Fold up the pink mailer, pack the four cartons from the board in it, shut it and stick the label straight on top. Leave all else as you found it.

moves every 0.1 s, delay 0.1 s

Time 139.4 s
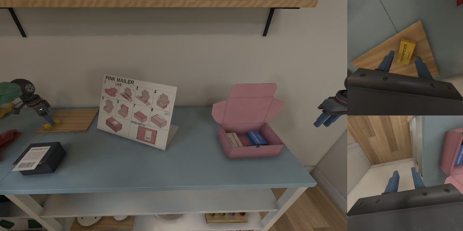C536 R661606379499599514400500494034e695553249 L330632419509599511421500562057e318555288 E498535

L500505499501500500460
L500501499501500500460
L499499499500500500490
L500498499500500500490
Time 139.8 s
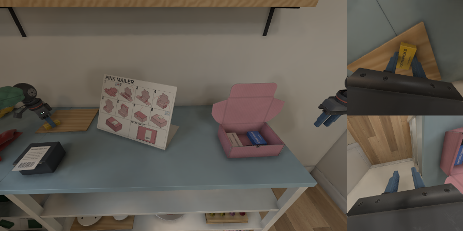C536 R661605379499599514400500494034e695553249 L329636419508599511421500562034e318556288 E498535

L500491499500500500490
L500480499
L503458498
L510443495e500484499
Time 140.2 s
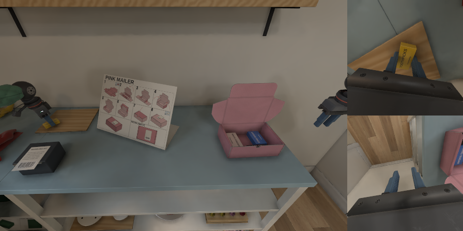C536 R661605379499599514400500494034e695553249 L330633418508599511421500562034e318555287 E498535

L530450488500497501500e499482497
L551470482500495502500
L562487478501495503500
L566493477501495502500
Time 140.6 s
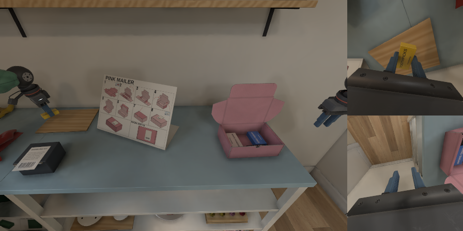C536 R661606379499599514400500494034e695553249 L341614414506599512419498559034e316549283 E498535

L567495477500494502500e503496506
L566495477500494502500e506492512
L567496476500493501500
L566497476500491500500
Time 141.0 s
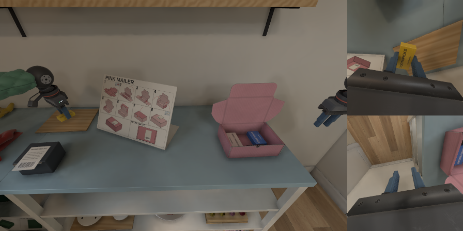C536 R661605380499599514400500494034e695553249 L370612405501599514414493551034e315547283 E498535

L565498476500487499500
L566499476500484498500e513496526
L567500475500483497500e515494528
L566499476500483497500e518495532
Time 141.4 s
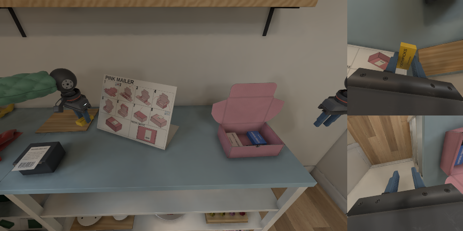C536 R661606380499599514400500494034e694553249 L398611395498599514406494534034e319546289 E498535

L567500475500482497500e521497535
L566499476500483497500e525495538
L564500476500483496500e525497537
L562498477500483496500e527497538
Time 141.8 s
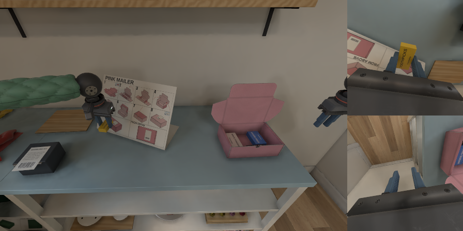C536 R661606379499599514400500494034e694553249 L426611385498599514401497510034e326543302 E498535

L537499485500490498500
L513500494
L500499498
hold
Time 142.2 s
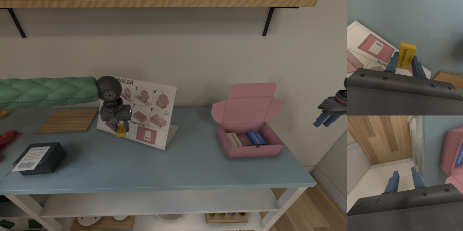C536 R660606379499599514400500494034e694553249 L443612378499599514400500494034e332542311 E498535

hold
hold
hold
L498498499
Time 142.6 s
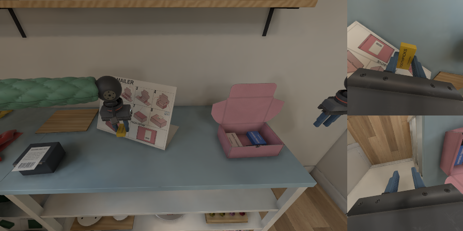C536 R661606379499599514400500494034e694553249 L443612379499599514400500494034e333542312 E498535

hold
hold
L499499499
hold
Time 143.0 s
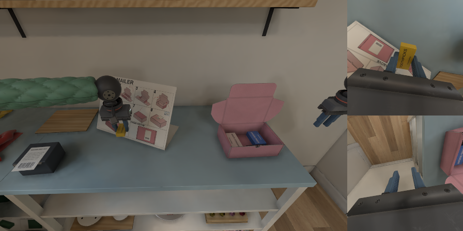C536 R660606379499599514400500494034e694553249 L443611379499599514400500494034e333542311 E498535

B499499500
B497493500
B494484500
B491475500
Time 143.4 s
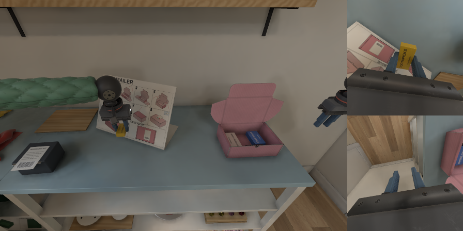C536 R661605379500599514400500493034e695553249 L444612378500599514400500494034e333542311 E498535

B488468500
B485461500
B483455500
B480449499
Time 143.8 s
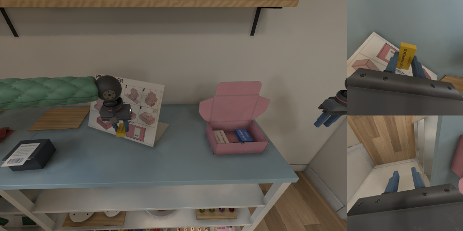C536 R661606379499599514400500494034e692553250 L444611378499599514400500494034e331542312 E498535

B479447499
B478443499
B479444499
B479444499
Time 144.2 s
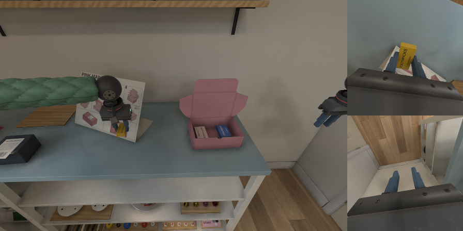C536 R661606379499599514400500494034e691553250 L443611378499599514400500494034e330542313 E498535

B480447500
B481449500
B483456499
B485461499
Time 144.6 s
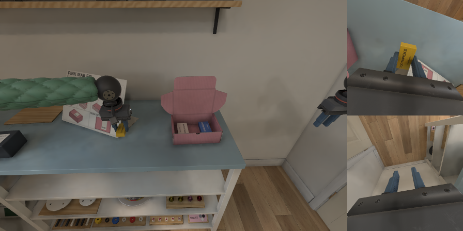C536 R660606380499599514400500494034e691553251 L443611379499599514400500494034e329542312 E498535

B487468500
B491476500
B494484499
B497492499
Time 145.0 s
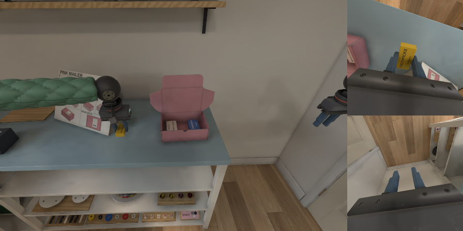C536 R660606380499599514400500493034e693553250 L442611379499599514400500494034e331542311 E498535

hold
hold
hold
hold
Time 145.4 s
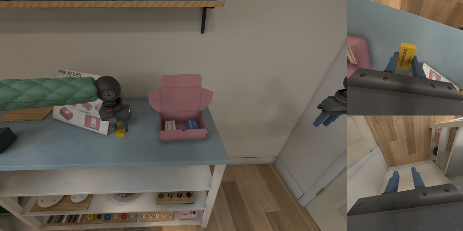C536 R660606380499599514400500493034e694553250 L443612379499599514400500494034e332542311 E498535

R476497508 L523499510
R450496518 L544500521
R438496525 L553502528e549498551
R439497524e486473550 L551502527e548497545
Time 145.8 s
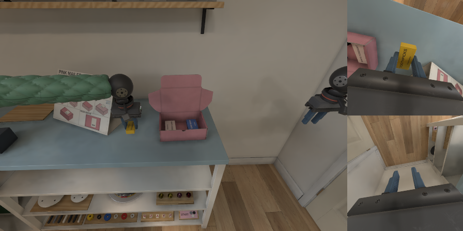C535 R647605385499599514400500494034e693549257 L455612385499599514400500494034e340542321 E498535

R438493522e483473551 L552499525e550500543
R439492520e481475551 L552498524e551501540
R440494520e478477552 L552499524e553502537
R439495522e474477555 L553499525e555504535
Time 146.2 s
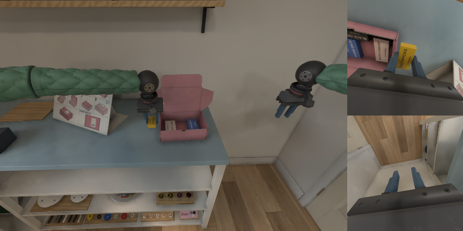C536 R621604394500599514400500494034e687539275 L478613396499599514400500494034e360541337 E498535

R441496522e472480554 L551500525e555506531
R439495522e468481554 L552499526e557505530
R438494522e465483554 L553500526501499500500e559507527
R445495520e466487548 L548500523e554508522
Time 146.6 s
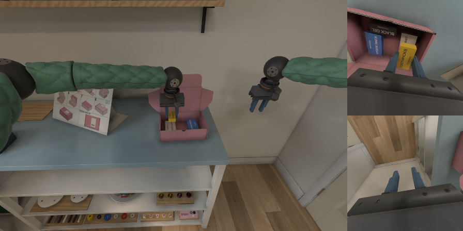C536 R596603404500599514400500494034e676529296 L500613407499599514400499494034e382541349 E498535

R465496511 L529499513e534506513
R486497503 L510497504
hold
R500497498 L498497498500500499500
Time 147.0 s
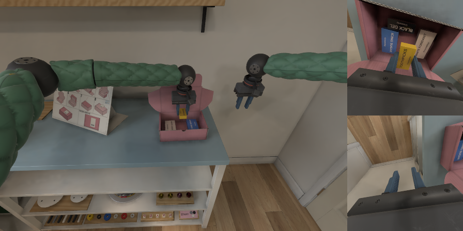C536 R584602408499599514400500494034e667525307 L511613411498599514400499493034e396541354 E498535

hold
L499500500
R500500500
R501499499 L500500499
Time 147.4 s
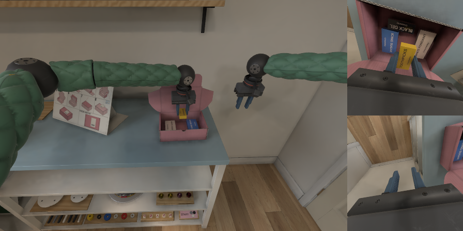C536 R584602409499599514400500494034e667525307 L511613412499599514400500493034e396542355 E498535

hold
hold
R499498499
hold
L498503501
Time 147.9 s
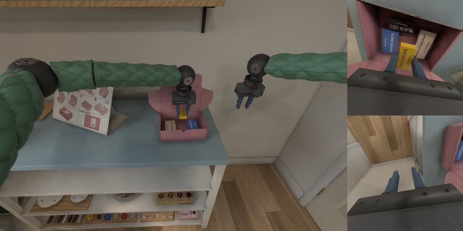C536 R584602409499599514400500494034e667525307 L511614412499599514400500493034e396542355 E498535

L497511504
L497522506
L498532504e508520504
L499537502
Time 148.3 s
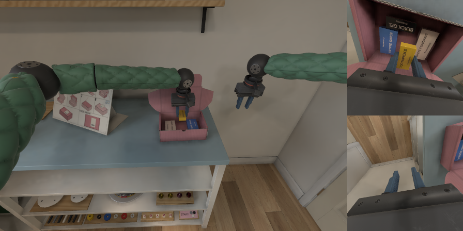C536 R584602409499599514400500494034e667525307 L511619414499599514400500493034e396545355 E498535

L499533500
L499528499
L499517499
L499511498
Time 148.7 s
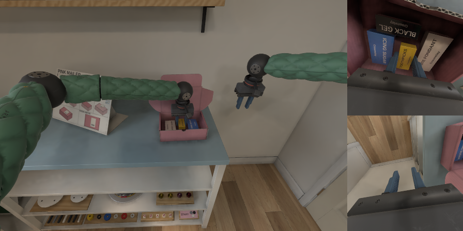C536 R584602409499599514400500494034e667525307 L510634414499599514400500493034e397553356 E498535

L499505499
L499502500500500500510
L500500499500500500507
hold
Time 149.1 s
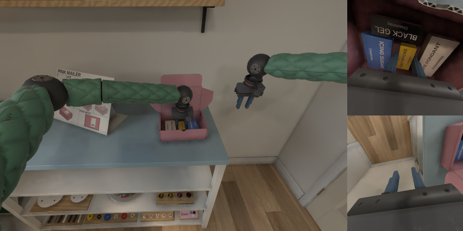C536 R584602409499599514400500494034e667525307 L510637414499599514400500493034e398555356 E498535

L499498499
L499490499
L499477499e504490501
R495496500500494500503 L499460497e502480500
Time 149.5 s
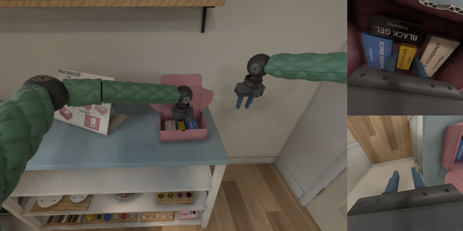C536 R584602409499599514400500494034e667525307 L511637414499599514400500493041e398555356 E498535

R490493502500483500500 L498445492e500476499
R485490503500475499500 L491442488499505500500e492478496
R483489504499473499500 L479453486497514501500e482482492
R483490504499473499500 L467465486496522501500
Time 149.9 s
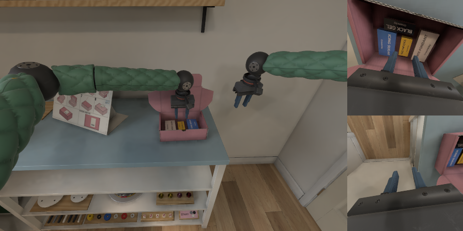C536 R581600410497599513404500473037e666525309 L509617412499599514400500496041e394543354 E498535

R483491504499473499500 L459476486495527502500
R484490504500473499500e488499515 L455481485494530502500
R484490504500473500500 L454482485494532502500
R485490504500473500500 L455482488495532502495e470499484
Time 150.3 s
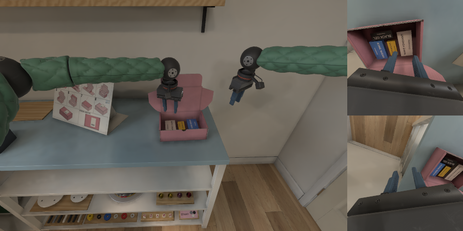C536 R574597412493599510423501437037e662524313 L494605406501600507406498533041e379539347 E498535

R485490503499473499500 L459482493496531501500e476499486
R485490503499473499500 L465482499498531500500e480501488
R484491504499473499500 L470484504499532499500e483505490
R485490505500473499500 L475485508501532498500e487505492
